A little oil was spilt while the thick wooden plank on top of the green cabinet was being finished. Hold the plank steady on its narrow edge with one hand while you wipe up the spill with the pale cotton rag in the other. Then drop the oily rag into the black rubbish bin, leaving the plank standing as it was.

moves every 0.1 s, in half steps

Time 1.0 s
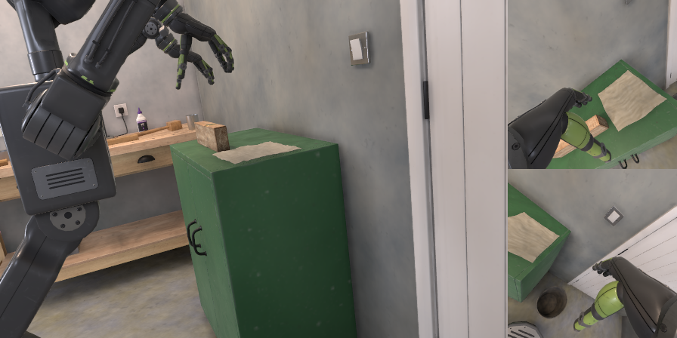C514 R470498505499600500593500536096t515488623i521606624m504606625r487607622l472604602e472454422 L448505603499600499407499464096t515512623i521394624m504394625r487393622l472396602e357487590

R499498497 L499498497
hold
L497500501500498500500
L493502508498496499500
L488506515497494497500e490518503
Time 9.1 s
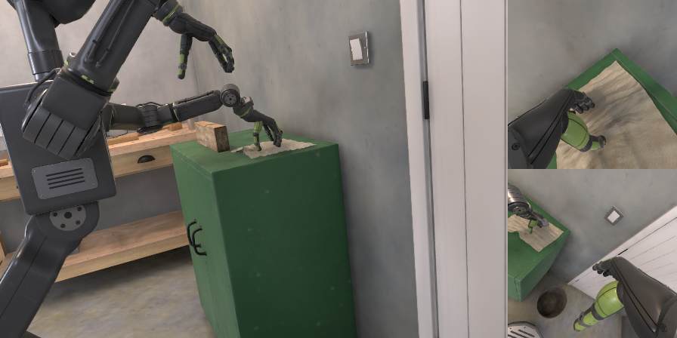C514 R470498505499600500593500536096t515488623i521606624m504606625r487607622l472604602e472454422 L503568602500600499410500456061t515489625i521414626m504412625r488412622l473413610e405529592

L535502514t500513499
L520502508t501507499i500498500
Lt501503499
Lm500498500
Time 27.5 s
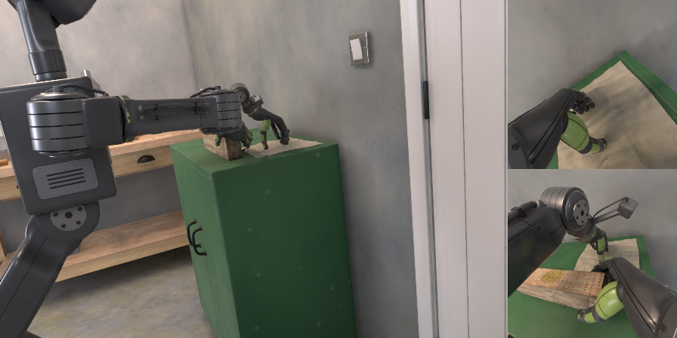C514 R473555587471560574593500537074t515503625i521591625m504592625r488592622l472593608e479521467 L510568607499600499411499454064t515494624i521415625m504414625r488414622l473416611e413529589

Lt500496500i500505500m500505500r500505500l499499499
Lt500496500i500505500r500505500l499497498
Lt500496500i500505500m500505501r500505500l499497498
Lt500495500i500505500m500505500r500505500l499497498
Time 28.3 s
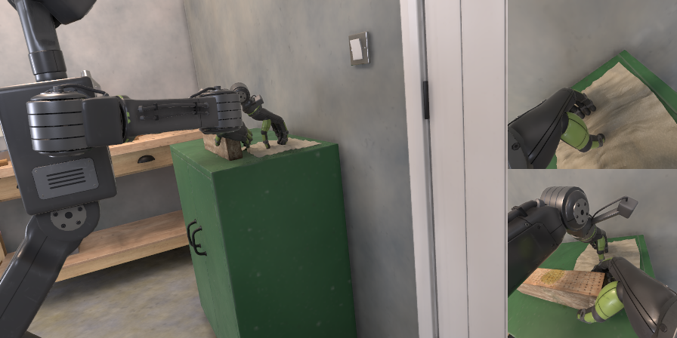C514 R473555587471560574593500537074t515503625i521591625m504592625r488592622l472593608e479521467 L510568607499600499411499454046t515486624i521424625m504425625r488426622l473412610e413529589

Lt500495500i500505500m500504500r500505500
Lt500495500i500505500m500504500r500505500
Lt500495500i500505500m500504500r500505500
Lt500495500i500505500m500504500r500505500
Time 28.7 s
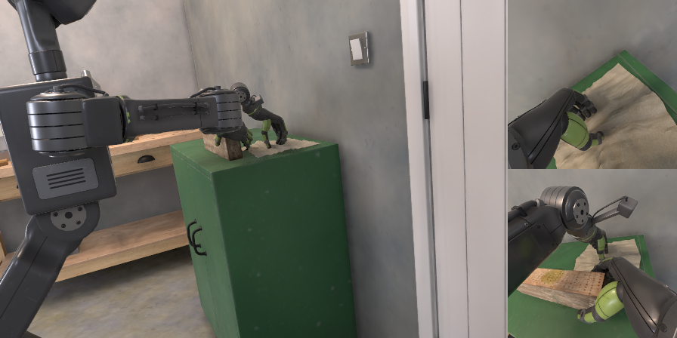C514 R473555587471560574593500537074t515503625i521591625m504592625r488592622l472593608e479521467 L510568607499600499411499454037t515481625i521429625m504430625r488432622l472410609e413529589

Lt500495500i500505500m500504500r500505500
Lt500495500i500505500m500504500r500505500
L499502497t500495500i500505500m500504500r500505500
Lt501495500i500505500m500504500r500505500
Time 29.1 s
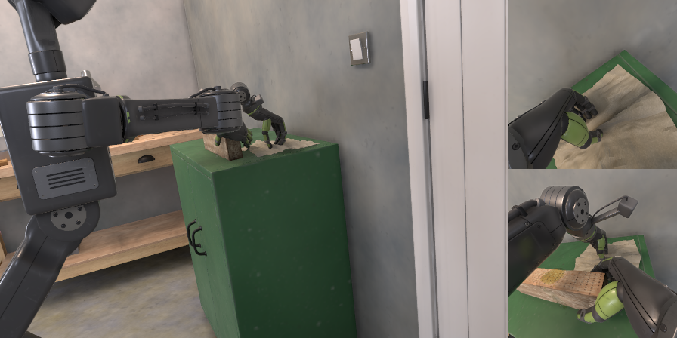C514 R473555587471560574593500537074t515503625i521591625m504592625r488592622l472593608e479521467 L510568607499600499411499454026t514477625i521436625m504435625r488439622l472410609e413529589

Lt501495500i500505500m500504500r500505500
Lt501494500i500505500m500504500r500506500
L496502499t500494500i500506500m500504500r500506500
Lt500494500i500506500m500504501r500506500
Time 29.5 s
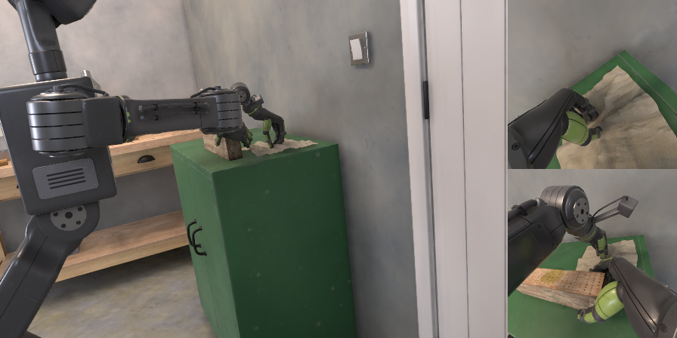C514 R473555587471560574593500537074t515503625i521591625m504592625r488592622l472593608e479521467 L510568607499600499411499454015t515471625i521442626m504440625r488446622l472410609e413529589

Lt500494500i500506500m500505501r500506500
Lt500494500i500506500m500505500r500506500
Lt500494499i500506499m500506499
Lt500493500i500507499m500506500
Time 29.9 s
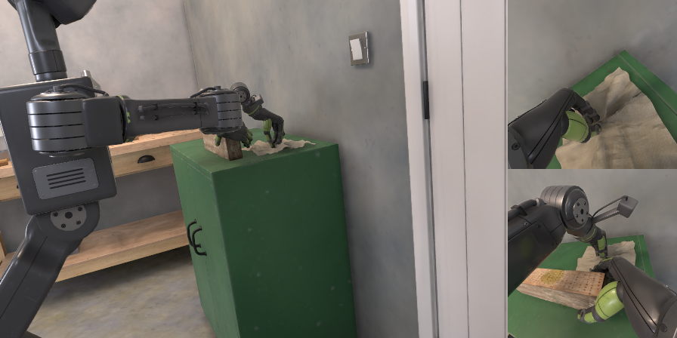C514 R473555587471560574593500537074t515503625i521591625m504592625r488592622l472593608e479521467 L510568607499600499411499454004t515467625i521448626m504446625r488452622l472410609e413529589

Lt500493499m500505500
Lt500498499m500506500
Lt501489496i499505498m500504498
Lt503474490i498511495m501506496
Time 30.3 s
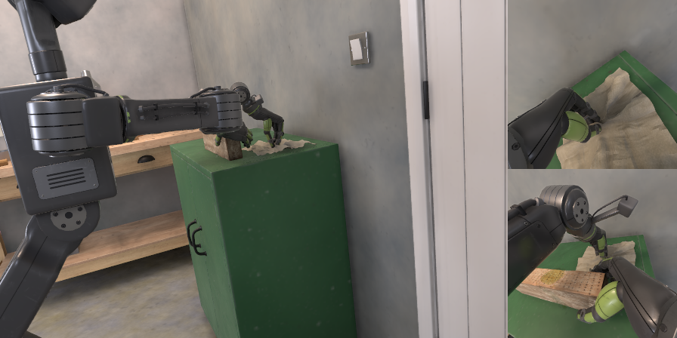C514 R473555587471560574593500537074t515503625i521591625m504592625r488592622l472593608e479521467 L510568607499600499411499454001t515466625i521450625m504450626r488453622l472410609e413529589

Lt504462483i498517492m501509494l500501500
L496502499t505461480i498520490m501510494
Lm501511494l500502500
Ll500502501
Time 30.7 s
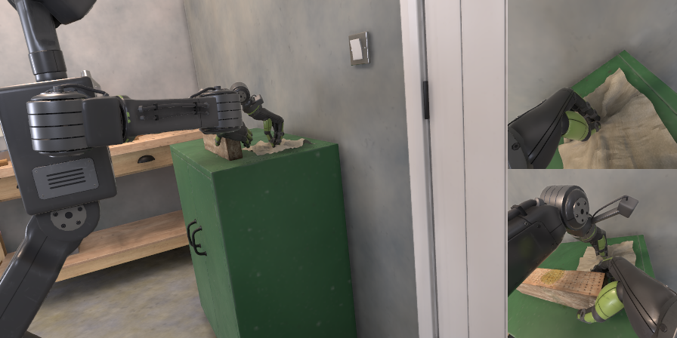C514 R473555587471560574593500537074t515503625i521591625m504592625r488592622l472593608e479521467 L510568607499600499411499454000t516462624i522449626m504448626r488453622l472412609e413529589

Lt504463481l500503501
Lt504464481l500502500
Ll500499500
Ll500499500
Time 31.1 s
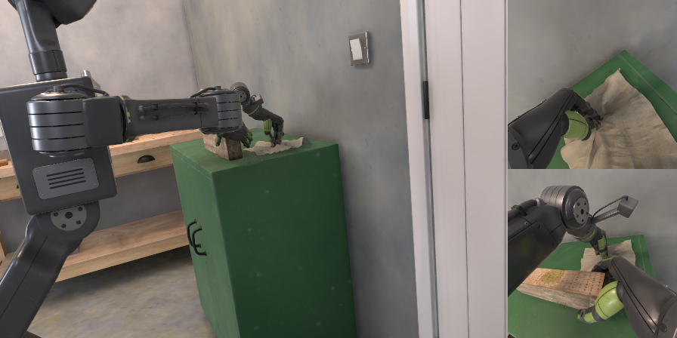C514 R473555587470560574593500537074t515503625i521591625m504592625r488592622l472593608e479521467 L510568607499600499411499454000t517460624i522448626m504451625r488453622l472412610e413529589

hold
Rt500506500i500492500m500492500r500492500l500487502 L497494497l501500500
Rt500510500i500488500m500488500r500488500l500483502 L494472498500502500500
Ri500489500m500488500r500488500l500485501 L492442499500506500500l500499500
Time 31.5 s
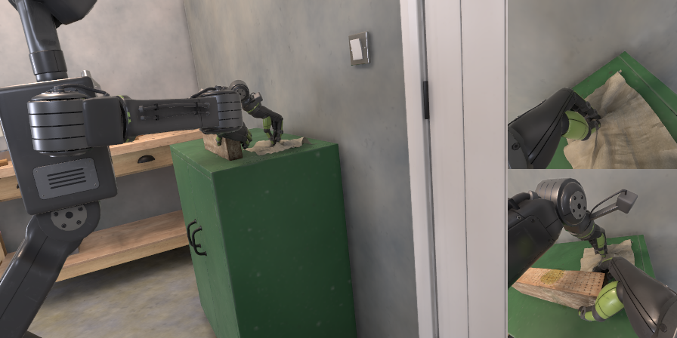C514 R473555587470560574593500537062t515508625i521584626m504585625r488585622l472581609e479521467 L510566607499600499411498455000t517460624i522448626m504451625r488453622l473412610e413528589

Rt500509500i500488500m500488500r500488500l500496500 L488412497500510500500l500499500
Rt500509500i500495500m500495500r500495500l500498500 L484394496502512501500
Rt500509500i500495500m500495500r500495500 L484388498503512499500
Rt500506499i500495499m500498499r500498500l501497500 L484388498501512498500
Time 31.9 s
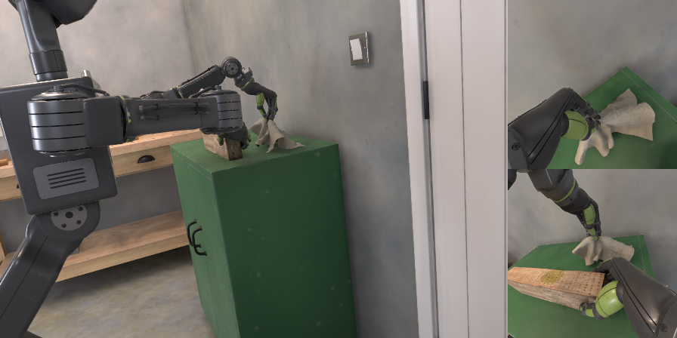C514 R473555587471560574593500537046t515515625i521576626m504576626r488576622l472576610e479521467 L507542607499600500407499463000t517460624i522448626m504451625r488453622l472411609e412520590

Rt501520496i500488498m500493498r500496499 L484390498500514500500e509448499
Rt503533490i499481495m500490496r500495499l500499500 L479394498500514500500
Rt503532491i499483496m500491497r500495499 L464398499500514500500
Rt503533491i499480496m500488498l500499500 L445410498500516500500
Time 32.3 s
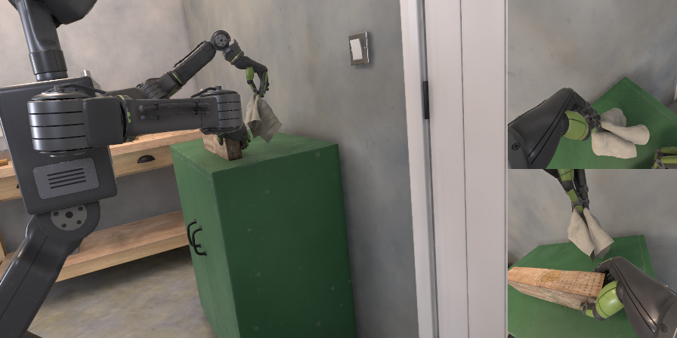C514 R472555587470560574593500537043t515516624i521574625m504574625r487575622l472575610e479521467 L500520607499600500403499474000t517460624i522448626m504451625r488453622l472411609e413510591

Rt503531492i500482496m500489498 L421434499500518500500
Rt502529493i500483496 L403458500500520500500
Rt502525494i500486497m501492498r500497499 L393482503500518500500
Rt502521496i500489498m501493498 L394502501500518500500
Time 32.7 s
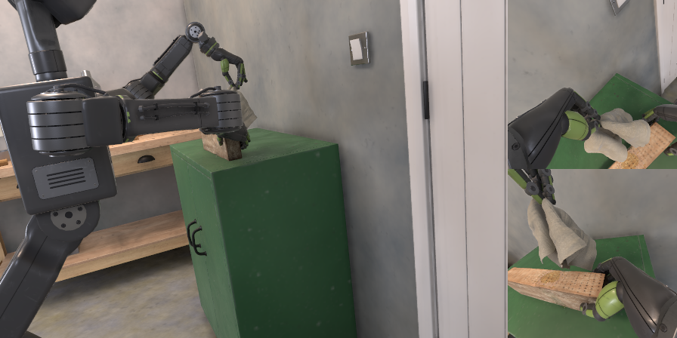C514 R472555587470560574593500537044t515515624i521573625m504574625r487574621l472574610e479521467 L482513608500600500401500486000t517460624i522448626m504451625r488453622l472411609e399509595

Rt502518497i500491498m500494499r500498500 L399524501499516502500
Rt502517498m500495499r501499500 L414546500499514502500e397518511
Rt501516498l500501500 L442574501500510500500
Rt502519497 L468592500500506500500
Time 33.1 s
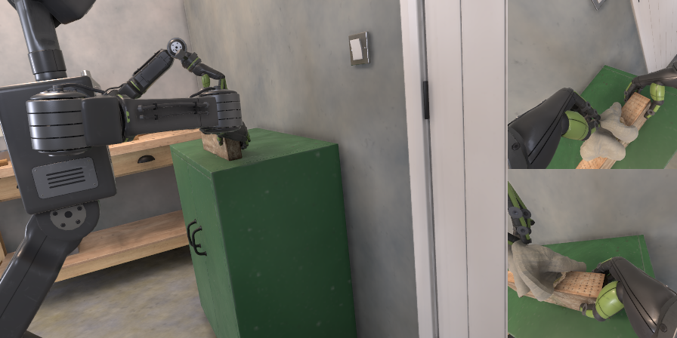C514 R473555587470560574593500537044t515514625i521573625m504574626r488574622l472575610e479521467 L463526609500600501400500497000t516460624i522448626m504451625r488453622l472411609e377513598

Rt502521496i499490498m500494498r500498500l501500500 L489586500
Rt502522496i499489498m500493498 L501572498497502501500
Rt502524496i500488498 L505556498
Rt503524495r500497499 L503542499500500500500
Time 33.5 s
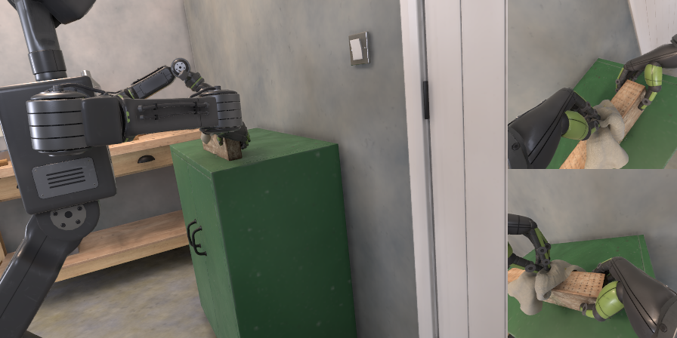C514 R473555587470560574593500537044t515515624i521573625m504574625r488574622l473575610e479521467 L463540609500600499400500498000t516460624i522448626m504451624r488453622l472411609e370516597

L501526498
Rt502523496 L499516497
hold
hold
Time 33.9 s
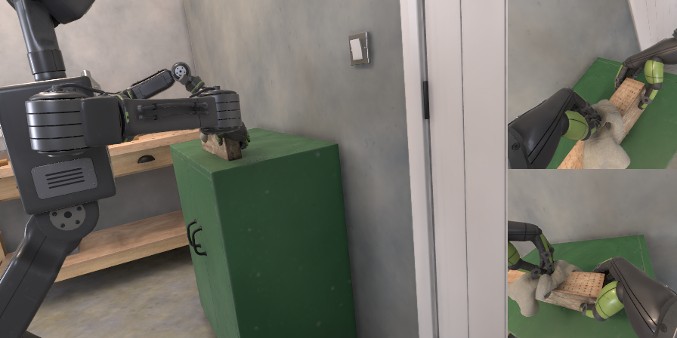C514 R472555587470560574593500537044t515515624i521573626m504574625r488574621l473575610e479521467 L464543609501600500400501498000t516460624i522448626m504451624r488453622l472411609e369516597

Rt503521496i499489497r500498500
hold
hold
Rt503524496i500490498
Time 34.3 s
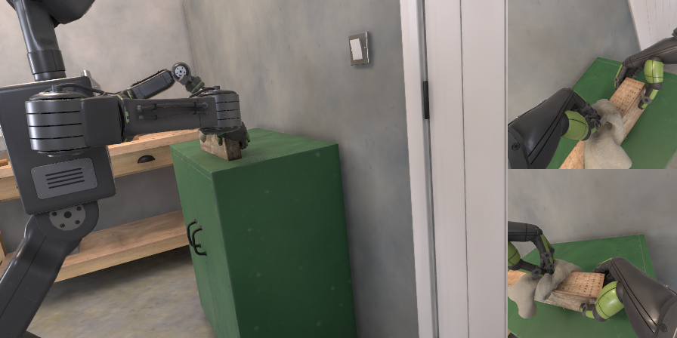C514 R472555587470560574593500537044t514514624i521573625m504573625r488574622l473575610e479521467 L463543609501600500400500498000t516460624i522448626m504451624r488453622l472411609e369516597

Rt503526495i500489498r500497499
Rt504526495
Rt504525495
Rr500498500l499500500
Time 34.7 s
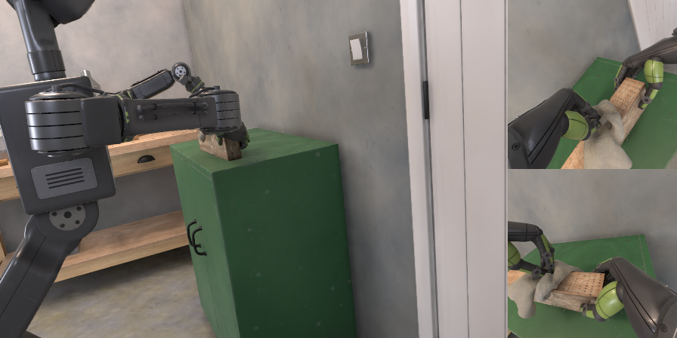C514 R472555587470560574593500538044t514514624i521573625m504573626r487574622l473575610e479521467 L463543609500600500400500498000t516460624i522448626m504451624r488453622l472411609e369516597

hold
Rt504524496
hold
Rt504522496i499489498r500497499l501499500
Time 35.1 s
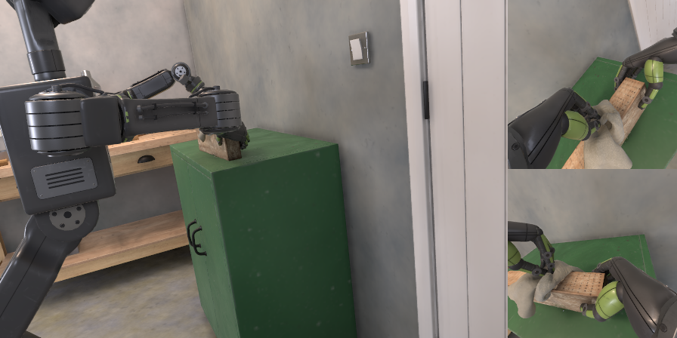C514 R472555587470560574593500538044t514514624i521573626m504574626r487575622l472575610e479521467 L463543609500600500400500498000t516460624i522448626m504451624r488453622l472411609e369516597

hold
hold
L501502498
Rl500500499 L501498496
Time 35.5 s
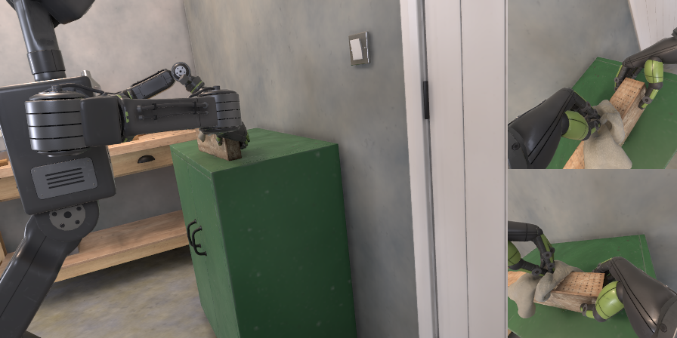C514 R472555587469560574592500538044t514514624i521573626m504574626r487574622l473575610e479521467 L463543609500600500400500498000t516460624i522448626m504451624r488453622l472411609e369516597

L502498494
Rt505522497i499490498 L503500493
Rr500498500l500498500 L504500491
L503500486
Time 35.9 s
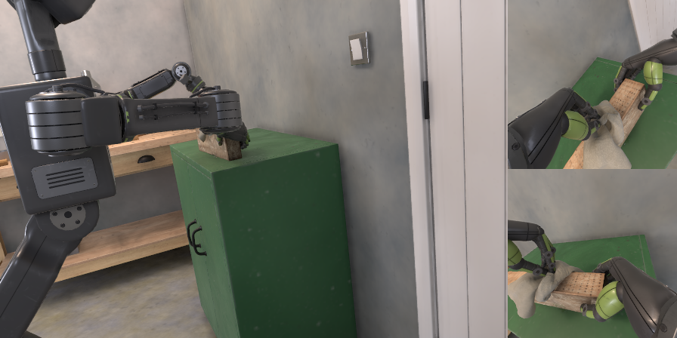C514 R472555587469560574593500538044t514514624i521573626m504573626r487574622l473575609e479521467 L464543609500600500400500498000t516460624i522448626m504451624r488453622l472411609e369516597

L505498483
L505500483
Rt506523496r500497499 L504500484
L503500488
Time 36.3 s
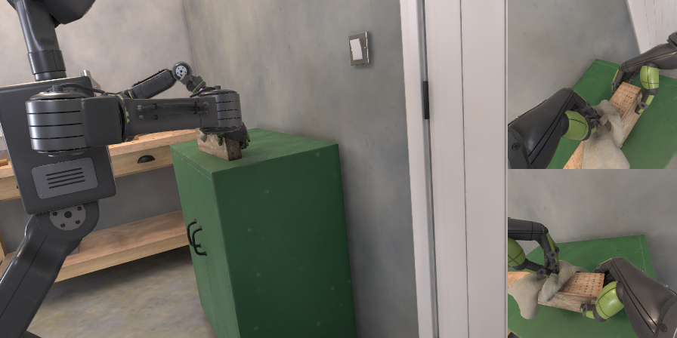C514 R472555587469560574592500538044t514514624i520572626m504573626r487574622l473575609e479521467 L465543606500600500400500498000t516460624i522448626m504451624r488453622l472411609e370516597

L501500498
L496500509
L490500520
L487500527
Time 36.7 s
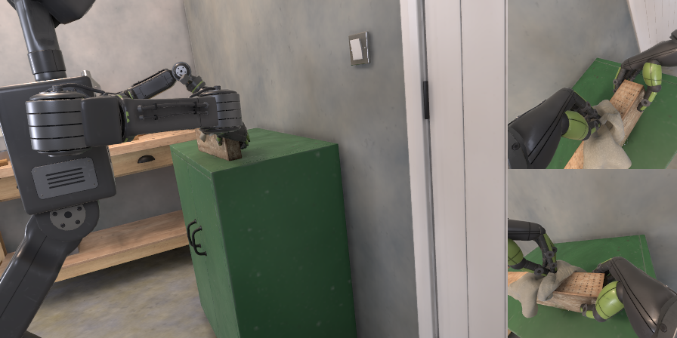C514 R472555587469560574592500538044t514514624i520572626m504573626r487574622l473575609e479521467 L464543608500600500400500498000t516460624i522448626m504451624r488453622l472411609e369516597

L486498531
L486498529
Rt507523496 L489500523
L494500515
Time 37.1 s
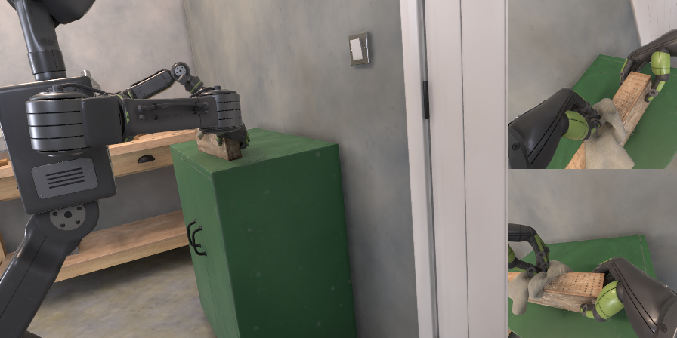C514 R472555587469560574592500538044t514514624i521572626m504573626r487574622l473575609e479521467 L462543615500600499400500498000t516460624i522448626m504451624r488453622l472411609e368516597

L504498500
L516498483
L521498463
L521498452
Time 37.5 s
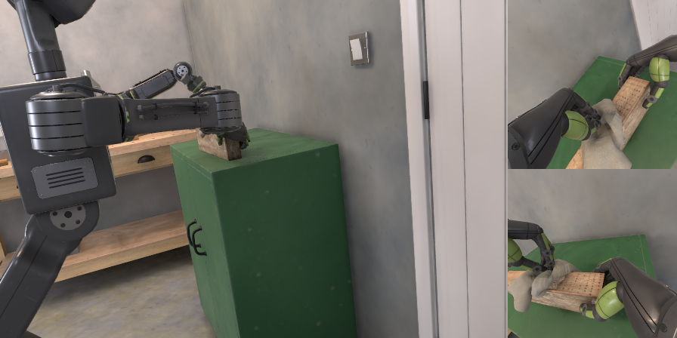C514 R472555587469560574592500538044t515514624i521572626m504573626r487574621l473574609e479521467 L465543610500600500400500498000t516460624i522448626m504451624r488453622l472411609e371517597

L519498447
L517498446
L510498454
Rt502523496i500488497m500492498l500498500 L500498468
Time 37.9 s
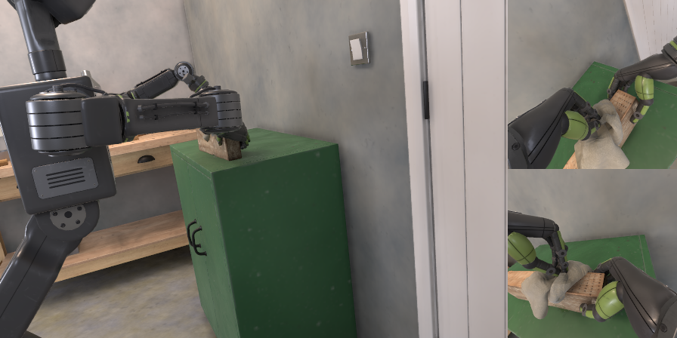C514 R472555587469560574592500538044t515514624i521572626m504573626r487574621l473574609e479521467 L468543601500600500400500498000t516460624i522448626m504451624r488453622l472411609e372518597

L491498496
L486498525
L479500548
L474498561
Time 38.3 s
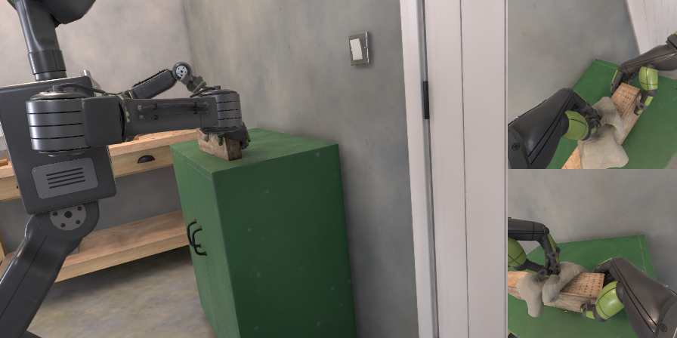C514 R472555587470560574593500538044t514514624i521572626m504573626r487574621l473574609e479521467 L465543607500600500400500498000t516460624i522448626m504451624r488453622l472411609e370517597

L473498569
L474498565
L479498552
L483494538
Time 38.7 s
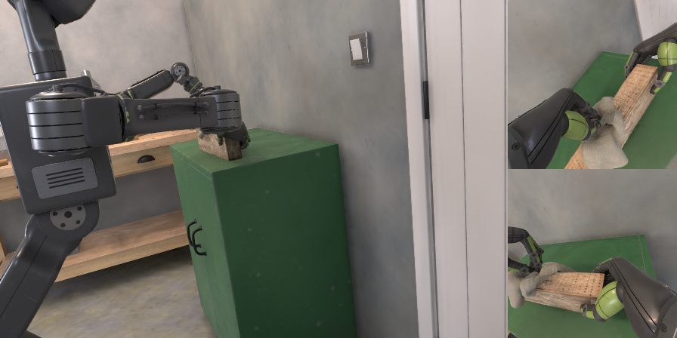C514 R472555587470560574593500538044t514514624i521572626m504573626r487574621l473574609e479521467 L459543621500600499400500498000t516460624i522448626m504451624r488453622l472411609e368516597

L485478516
L486458499
L480436490
L473424487
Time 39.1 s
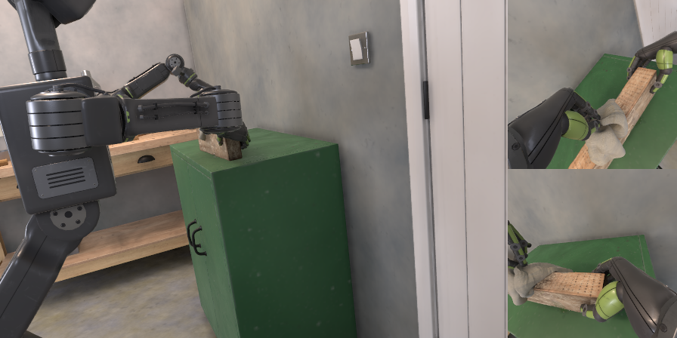C514 R473555587470560574593500538044t514514624i521572626m504573626r487574621l473574609e479521467 L456533621500600499400500498000t516460624i522448626m504451624r488453622l472411609e368515597

L465418484
L460422482
L452426479
L451432478
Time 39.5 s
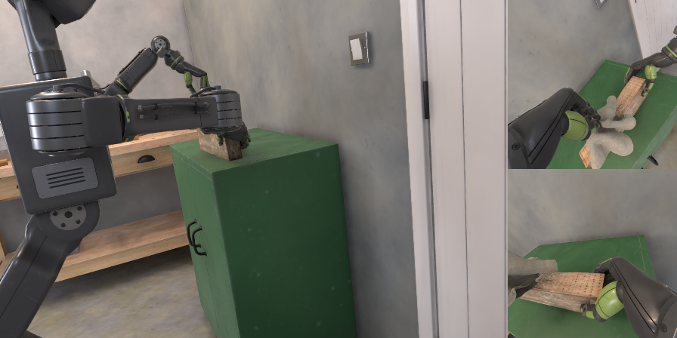C514 R473555587470560574593500537044t514514624i521572626m504573626r487574621l473574609e479521467 L446517618500600500400500498000t516460624i522448626m504451624r488453622l472411609e367512597

L454442480
L461452480
L470464484
L478474489
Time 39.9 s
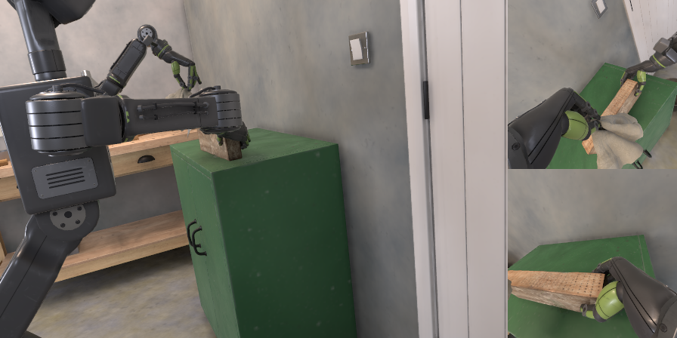C514 R473555587470560574593500537044t514514624i521572626m504573626r487574621l473574609e479521467 L439507615500600500400500498000t516460624i522448626m504451624r488453622l472411609e365510596

L488484493
hold
hold
hold
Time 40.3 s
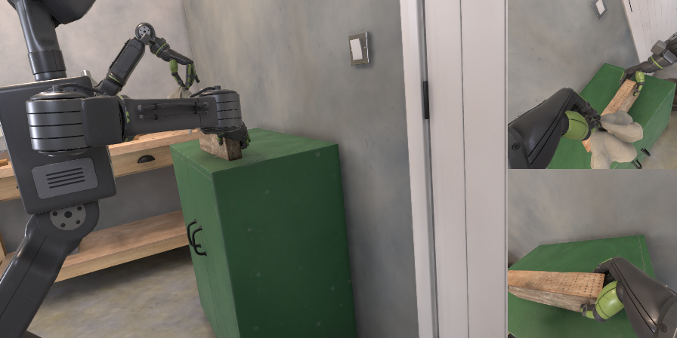C514 R473555587470560574593500537044t514514624i521572626m504573626r487574621l473574609e479521467 L438506614500600499400500499000t516460624i522448626m504451624r488453622l472411609e365510596

hold
hold
hold
hold
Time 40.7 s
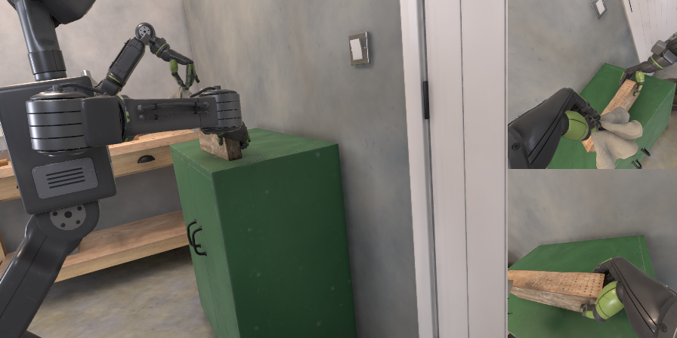C514 R473555587470560574593500537044t514514624i521572626m504573626r487574621l473574609e479521467 L438506614500600499400500499000t516460624i522448626m504451624r488453622l472411609e365510596

hold
hold
hold
Rt502523496
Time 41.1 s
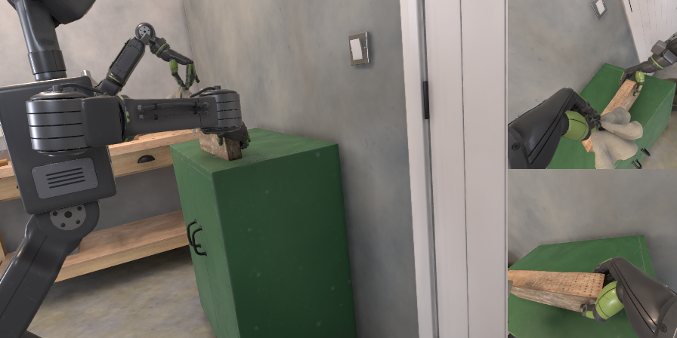C514 R473555587470560574593500537044t514514624i521572626m504573626r487574621l473574609e479521467 L438506614500600499400500499000t516460624i522448626m504451624r488453622l472411609e365510596

hold
hold
hold
hold
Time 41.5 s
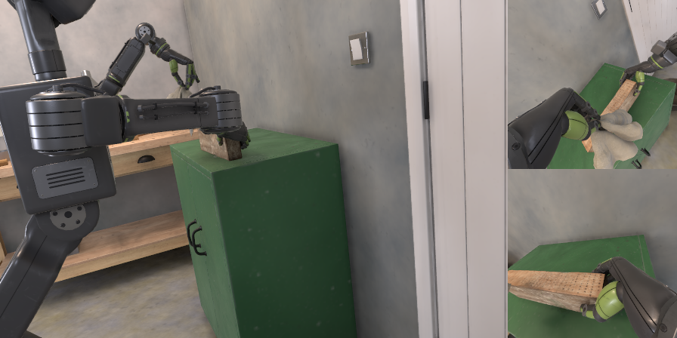C514 R473555587470560574593500537044t514514624i521572626m504573626r487574621l473574609e479521467 L438506614500600499400500499000t516460624i522448626m504451624r488453622l472411609e365510596

hold
hold
hold
hold
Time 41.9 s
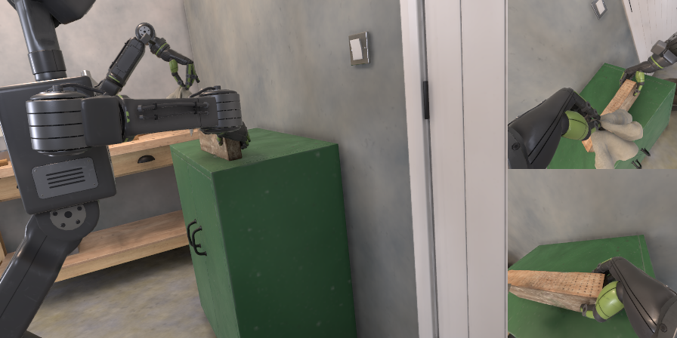C514 R473555587470560574593500537044t514514624i521572626m504573626r487574621l473574609e479521467 L438506614500600499400500499000t516460624i522448626m504451624r488453622l472411609e365510596

hold
hold
hold
hold
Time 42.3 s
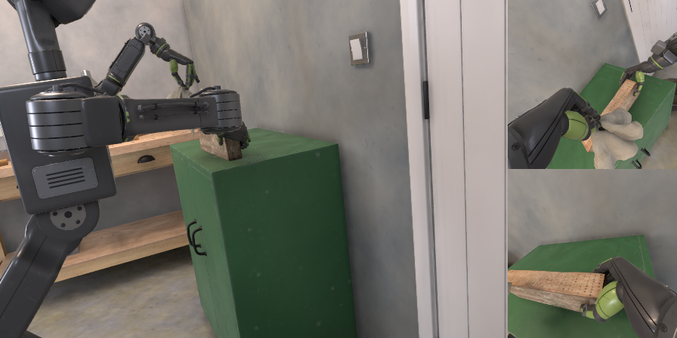C514 R473555587470560574593500537044t514514624i521572626m504573626r487574621l473574609e479521467 L438506614500600499400500499000t516460624i522448626m504451624r488453622l472411609e365510596

hold
hold
hold
hold
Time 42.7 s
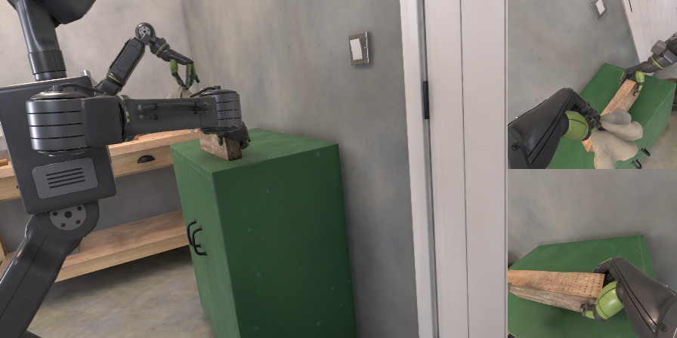C514 R473555587470560574593500537044t514514624i521572626m504573626r487574621l473574609e479521467 L438506614500600499400500499000t516460624i522448626m504451624r488453622l472411609e365510596

hold
hold
hold
hold
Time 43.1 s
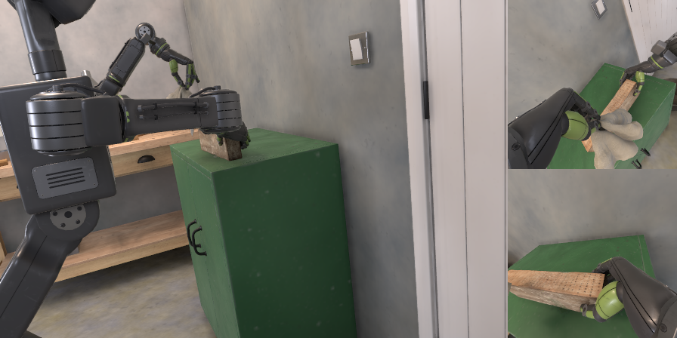C514 R473555587470560574593500537044t514514624i521572626m504573626r487574621l473574609e479521467 L438506614500600499400500499000t516460624i522448626m504451624r488453622l472411609e365510596

hold
hold
hold
Rt501523496
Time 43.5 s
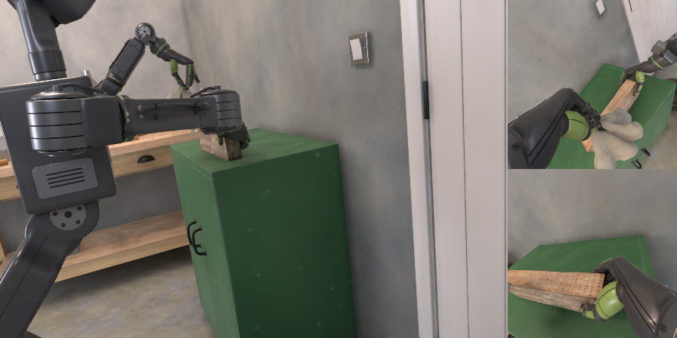C514 R473555587470560574593500537044t514514624i521572626m504573626r487574621l473574609e479521467 L438506614500600499400500499000t516460624i522448626m504451624r488453622l472411609e365510596

Rt500513499i500494499m500496499r500499500l500499500
Rt500501500i500499500m500499500r500499500l500499500
Rt500498500i500502500m500502500r500502500l500502500
Rt500497500i500504500m500504500r500504500l500505500
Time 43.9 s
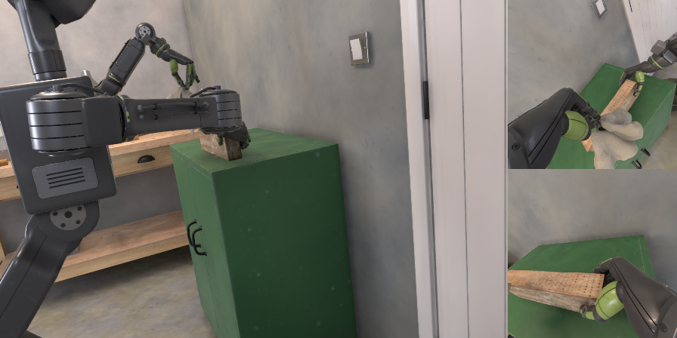C514 R473555587470560574593500537048t514511624i521574626m504574626r487575621l473575609e479521467 L438506614500600499400500499000t516460624i522448626m504451624r488453622l472411609e365510596

Rt500493500i500512500m500511500r500510500l500513500
Rt501491500i500513500m500512500r500511500l501511501
Rt501496500i500509500
Rt501501500l500502500
